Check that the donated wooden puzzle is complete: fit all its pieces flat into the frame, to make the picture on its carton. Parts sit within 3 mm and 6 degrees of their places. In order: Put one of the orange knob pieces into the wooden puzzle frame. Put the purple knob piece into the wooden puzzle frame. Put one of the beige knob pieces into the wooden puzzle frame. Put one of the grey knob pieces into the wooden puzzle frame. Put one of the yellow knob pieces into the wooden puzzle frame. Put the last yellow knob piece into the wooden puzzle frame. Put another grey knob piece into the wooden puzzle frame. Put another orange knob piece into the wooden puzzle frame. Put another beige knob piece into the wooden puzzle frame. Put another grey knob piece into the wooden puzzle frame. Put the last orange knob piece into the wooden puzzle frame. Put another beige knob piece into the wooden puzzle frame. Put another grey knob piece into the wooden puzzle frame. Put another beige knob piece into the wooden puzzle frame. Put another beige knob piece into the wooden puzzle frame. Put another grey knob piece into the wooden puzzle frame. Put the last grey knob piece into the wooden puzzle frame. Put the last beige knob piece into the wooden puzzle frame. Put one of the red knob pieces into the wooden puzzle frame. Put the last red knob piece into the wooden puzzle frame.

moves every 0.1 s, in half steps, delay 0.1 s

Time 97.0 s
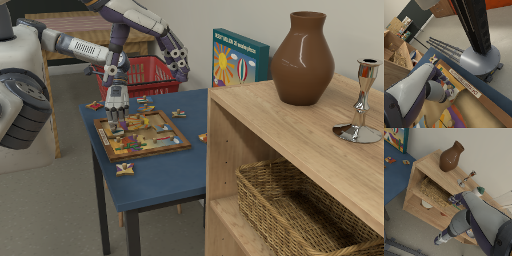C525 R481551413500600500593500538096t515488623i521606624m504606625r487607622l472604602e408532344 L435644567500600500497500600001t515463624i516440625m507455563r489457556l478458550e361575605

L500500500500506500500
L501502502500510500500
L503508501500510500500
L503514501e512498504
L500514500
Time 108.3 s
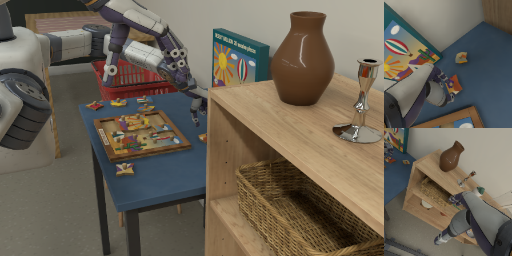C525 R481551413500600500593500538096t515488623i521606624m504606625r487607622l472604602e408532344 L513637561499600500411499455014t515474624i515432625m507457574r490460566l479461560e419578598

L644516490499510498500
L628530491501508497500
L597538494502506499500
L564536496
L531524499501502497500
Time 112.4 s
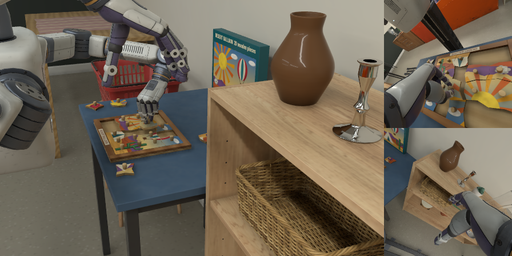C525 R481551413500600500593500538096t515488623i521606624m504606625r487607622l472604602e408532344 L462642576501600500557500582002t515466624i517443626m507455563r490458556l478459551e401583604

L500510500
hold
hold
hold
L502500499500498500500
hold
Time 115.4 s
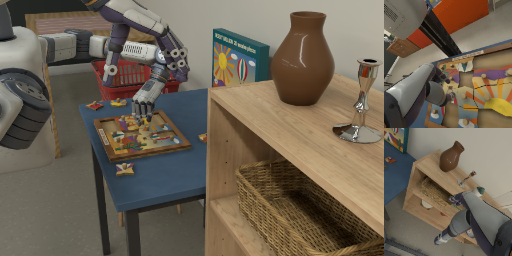C525 R481551413500600500593500538096t515488623i521606624m504606625r487607622l472604602e408532344 L460638565500600500566500575014t515474624i516432626m507457572r490460565l478461557e402583604

L474496354498538501500l501500502
L473500353498538501500
L473504355498538501500i499501499e589520454
L474516362500536500500e594524443
L477530377500532500500e586526442
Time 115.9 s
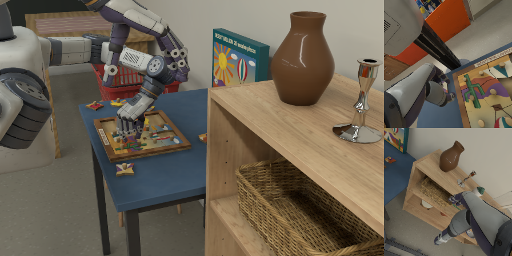C525 R481551413500600500593500538096t515488623i521606624m504606625r487607622l472604602e408532344 L454637530500600500586500551014t515474624i515433625m506457574r490460566l479461560e418585597

L483536408498524501500
L488534441498516501500
L493522471
hold
hold
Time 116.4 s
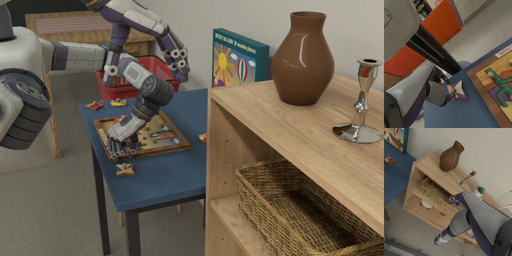C525 R481551413500600500593500538096t515488623i521606624m504606625r487607622l472604602e408532344 L451644513500600501593500537014t515474624i515433625m506457574r490460566l479461560e433591586

hold
L503516501t499495500i500504500
L503532501
L500534500t500495500i500504500
L500522500t500495500i500504500
Lt500495500i500504500
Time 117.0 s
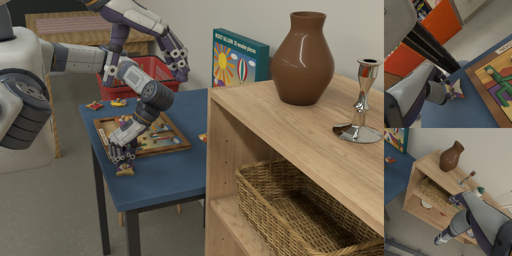C525 R481551413500600500593500538096t515488623i521606624m504606625r487607622l472604602e408532344 L451648513500600500593500538007t515469624i515436625m506457574r490460566l479461560e432593586

Lt500495500i500504500
Lt500495500i500504500
Lt500498499i500501499
Lt501494498i501505498m500500499r500500498l500500499
L500498500t501491497i501508497m500500497r500500497l500500497
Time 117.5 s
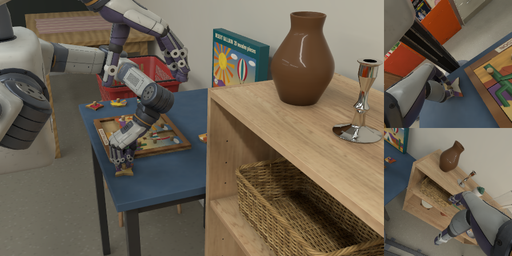C525 R481551413500600500593500538096t515488623i521606624m504606625r487607622l472604602e408532344 L451649513500600500593500537001t515465625i516440625m506457574r490460566l479461560e432594586

L500488500t501492497r500500497l501500497
L499474503500498500500m500500497r500500497l501499497
L499460520500484500500i501508498m500500497r500500497
L498450542500464500500m500500497r500500497l500500498
L499450582500430500500m500500497r500500497l500500498e394462579
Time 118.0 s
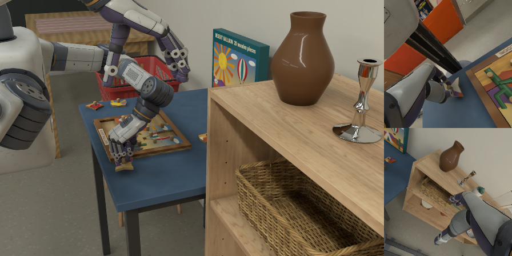C525 R481551412500600500593500538096t515488623i521606624m504606625r487607622l472604602e408532344 L451644515500600500590500543000t515464624i516441625m506456569r490460561l479460555e431592587

L497456612500404500500e346454593
L495472635500384500500m500500497r500499497l500499498
L494488638500382500500
L495498635500382500500m500500497l500499498
L496502634500382500500m500499498r500499499
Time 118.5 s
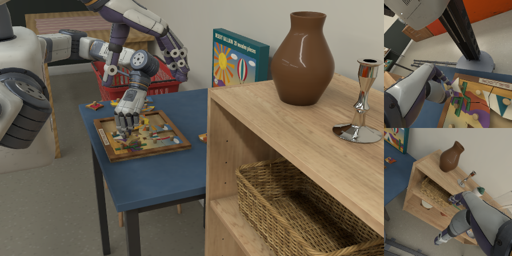C525 R480551413500600500593500538096t515488623i521606624m504606625r487607622l472604602e408532344 L450637542500600500531500595000t515464624i516441625m507456565r490459558l479460552e397583605

L497506626500388500500
L496514615502402499500
L497524588502426499500m500499499r499499499l500499500
L498532556502452499500
L500532526500476500500
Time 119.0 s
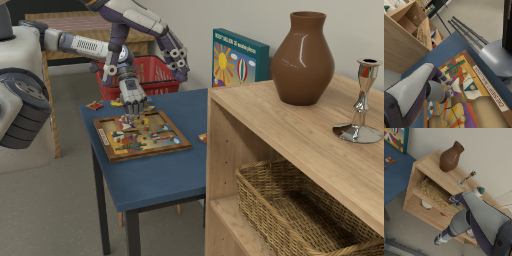C525 R480551413500600500593500538096t515488623i521606624m504606625r487607622l472604602e408532344 L449640569500600500454500589001t515464624i516441625m507455563r490458556l478458551e363576606

L501524509
L501512502
hold
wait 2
L498502501500498500500
L498504501500496500500
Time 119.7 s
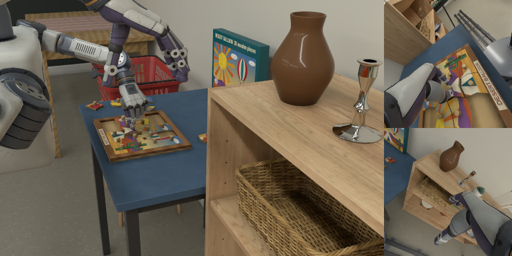C525 R481551413500600500593500538096t515488623i521606624m504606625r487607622l472604602e408532344 L449644571500600500448500585001t515464624i516441625m507454563r490458556l478458551e361576605

L498510501
L498514501
L500516500
L500512500
L500510500
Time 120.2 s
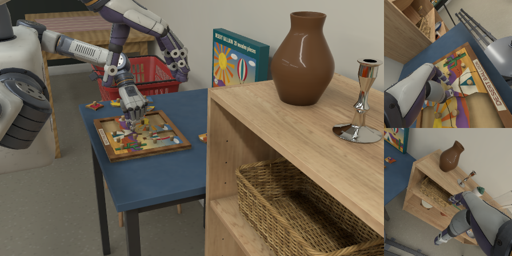C525 R481551413500600500593500538096t515488623i521606624m504606625r487607622l472604602e408532344 L448646571500600500446500584001t515464624i516441625m507454563r490458556l478458551e361576605

L500510500
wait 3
L500502500t500496499i500504499
L500500500t500499500i500500501
Lt500502500i500498500
L500500500t500504500i500496500
L500498500t500508500i499493499m500500502r500501502l500501501
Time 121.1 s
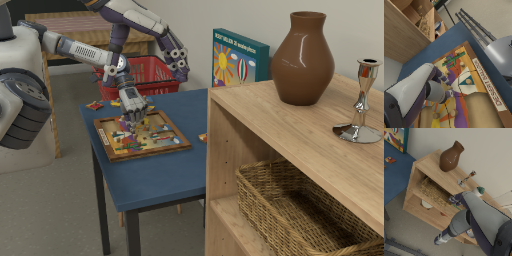C525 R481551413500600500593500538096t515488623i521606624m504606625r487607622l472604602e408532344 L448648571500600500446500584003t515466624i516440626m507454563r490458556l478458551e361577605

L500494500m500503504r500501504l500500503
L500482500m500503506l500501504
L499468503500498500500m500500505r500501506
L500458519500486500500m500500504l501503504
L502454544500470500500r500501504l501502503
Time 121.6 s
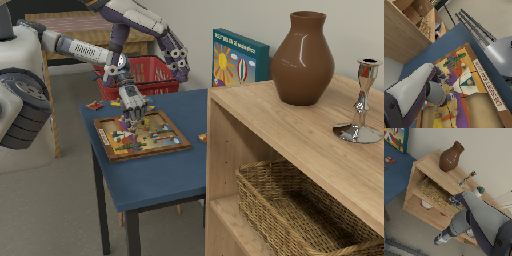C525 R481551413500600500593500538096t515488623i521606624m504606625r487607622l472604602e408532344 L448645571500600500446500584013t515473624i515433625m507457568r490459561l478459555e361576605

L503464582500444500500m499500502r500500502l501501503
L504472617500422500500m499500502r500500502
L504486634500410500500m500500502
L504494638500408500500m500500502l500500501
L505500640502406499500
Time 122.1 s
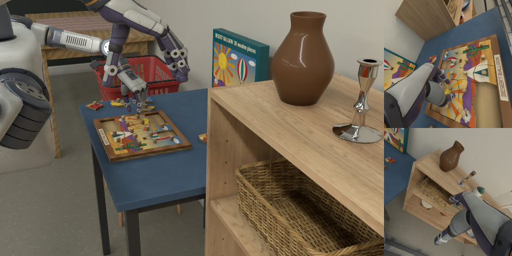C525 R481551413500600500593500538096t515488623i521606624m504606625r487607622l472604602e408532344 L449637591500600500414500551014t515474624i515432625m506457572r490460566l479461559e351571602

L506500642502406499500m500499502
L505500640502412499500
L505500640502420499500
L504502638503440501500
L507504639503460501500
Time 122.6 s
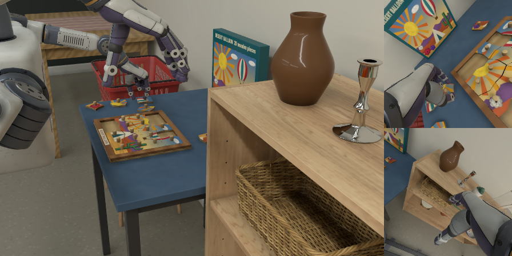C525 R481551413500600500593500538096t515488623i521606624m504606625r487607622l472604602e408532344 L450637624500600499402500480014t515474624i515432625m506457574r490460566l478461560e348570601

L507518632501480502500
L506532615
L503540589
L502536558e537514509
L501522528e520504506
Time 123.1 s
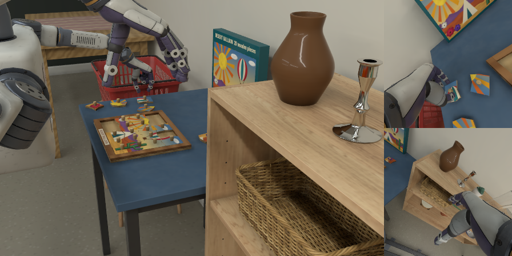C525 R481551413500600500593500538096t515488623i521606624m504606625r487607622l472604602e408532344 L450641653500600499407499462014t515474624i515432625m506457574r490460566l478461560e359575605

hold
L501502502502500499500
hold
hold
hold
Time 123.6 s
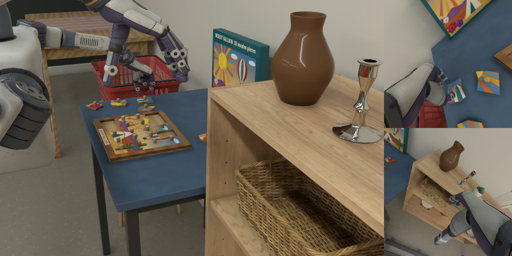C525 R481551413500600500593500538096t515488623i521606624m504606625r487607622l472604602e408532344 L451644656500600500407500463014t515474624i515432625m506457574r490460566l478461560e362576605

L500516500t500495500i500504500
L500530500
L499534498t500495500i500504500
L500522500t500496500i500504500
L500510500t500496500i500504500
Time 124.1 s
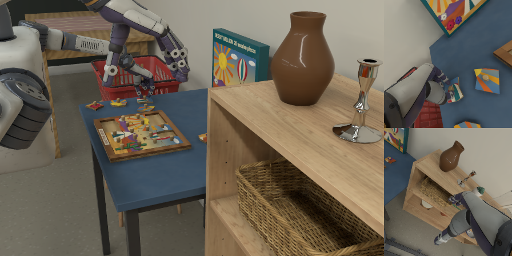C525 R481551413500600500593500538096t515488623i521606624m504606625r487607622l472604602e408532344 L451649656500600500407500463007t515468624i515437625m506457574r490460566l478461560e362577605

Lt500496500i500504500
Lt500496500i500504500
Lt500500499i500501500
Lt501496499i501504499m500500499r500500499l500500499
L500498500t501491497i501508497m500500497r500500497l501500497
L500488500
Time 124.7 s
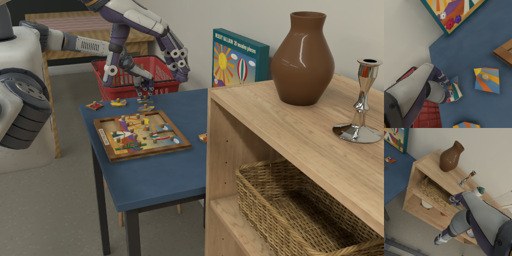C525 R481551413500600500593500538096t515488623i521606624m504606625r487607622l472604602e408532344 L451650656500600500407500463002t515465624i516440626m506456574r490460566l478461559e363577605

L501474497m500500497r500500497l501499497
L506458480m500500497r500500497l501499497
L514450455i501508498m500500497r500500497
L526448416m500500497r500500497l500500498
L536456383
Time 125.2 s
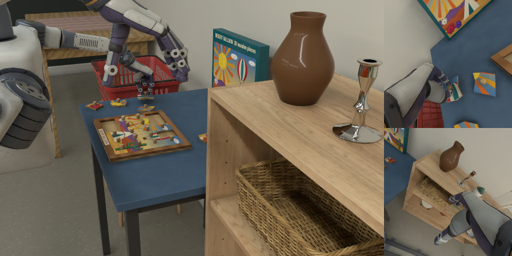C525 R481551413500600500593500538096t515488623i521606624m504606625r487607622l472604602e408532344 L452643653500600500407500463001t515464624i516441625m507456569r490460561l479460555e360575605

L545472361m500500497r500499497l500500498
L546488358500498500500
L545500356498496501500m500500497r500499498l500499499
L546500358
L545500356498496501500
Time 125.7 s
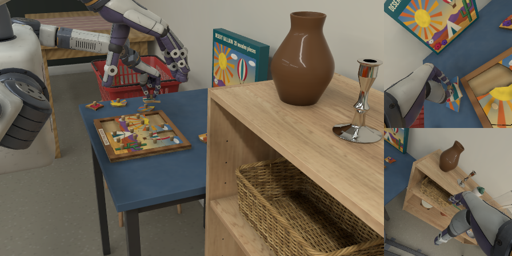C525 R481551413500600500593500538096t515488623i521606624m504606625r487607622l472604602e408532344 L461637622500600501408500462001t515464624i516441625m507456565r490459558l479460552e358574604

L544500359500494500500m500499498r500499499l500499499e555514512
L545500356500494500500
L546500358500494500500
L543506365r499499499
L537516378498496501500
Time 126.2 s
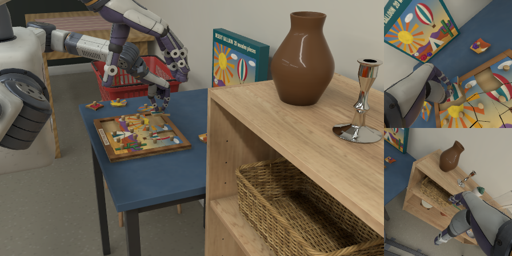C525 R481551413500600500593500538096t515488623i521606624m504606625r487607622l472604602e408532344 L472637589500600501409500458001t515464624i516441625m507455563r490458557l478459551e372578607

L528524410
L518532440
L509530470
L502524489
L499514498
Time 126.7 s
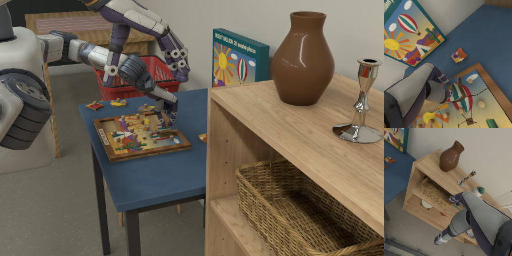C525 R481551413500600500593500538096t515488623i521606624m504606625r487607622l472604602e408532344 L479642569500600500410500456001t515464624i516441625m507455562r489457556l478459551e388585606

hold
hold
hold
L500500500500498500500
L502502499500496500500e507496500
L502508499
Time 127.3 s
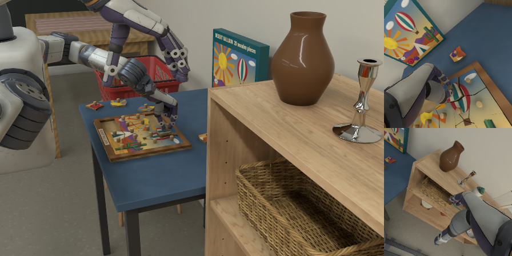C525 R481551413500600500593500538096t515488623i521606624m504606625r487607622l472604602e408532344 L479644569500600500410500456001t515464624i516441625m507455562r489457556l478459551e388586606

L502514499
L500516500
L500512500
L500510500
L500510500
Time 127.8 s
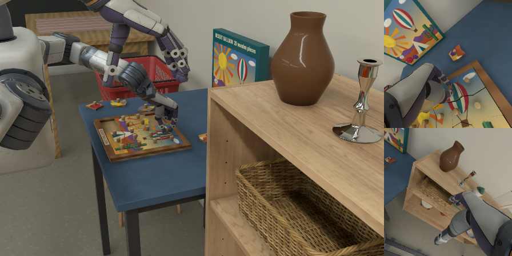C525 R481551413500600500593500538096t515488623i521606624m504606625r487607622l472604602e408532344 L479647569500600500411500455001t515464624i516441625m507455562r489457556l478459551e389587606

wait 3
Lt501496499i501504499
L500500500t499500500i500501500
Lt500502500i500498500
Lt500504500i499496500
L500498500t500508500i499492500m500500502r500501502l500501501
L500494500m500503504r501503503l501503503
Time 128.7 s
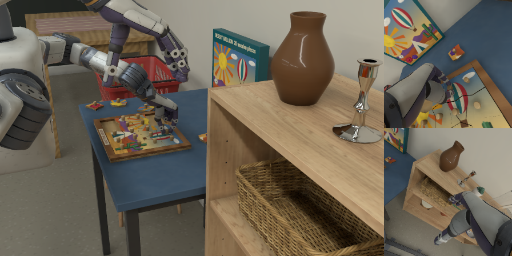C525 R481551413500600500593500538096t515488623i521606624m504606625r487607622l472604602e408532344 L479648569500600500411500455005t515467624i516439626m507455562r489457556l478459551e389587606

L500480500i500496500m500500505r500502506l501502505
L499468503500498500500m500502505r500501504
L495456518500494500500m499500507
L485456539500488500500r500500502l500500502
L472462573500478500500
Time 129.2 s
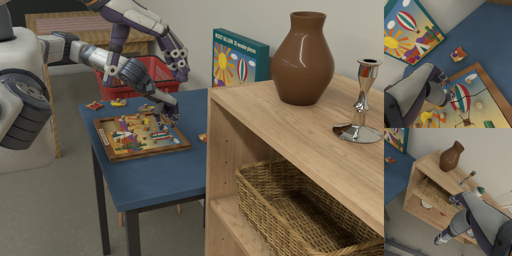C525 R481551413500600500593500538096t515488623i521606624m504606625r487607622l472604602e408532344 L479643570500600500411500454014t515474624i515432626m507457570r490460562l479461556e388585606

L461474602500468500500i500501500m500499502r500500502l500500502
L455486622500462500500r500500502
L452496624500462500500r500500502l501500502
L454500623500462500500r500500502
L454500620500462500500
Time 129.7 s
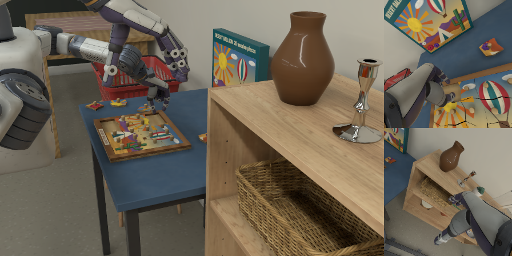C525 R481551413500600500593500538096t515488623i521606624m504606625r487607622l472604602e408532344 L470637593500600500425500433014t515474624i515432626m506456574r490460565l478461559e373580607

L453500622500460500500
L455502622502462499500
L457516617502464499500
L462532603500468500500e487492499
L469538580501474502500
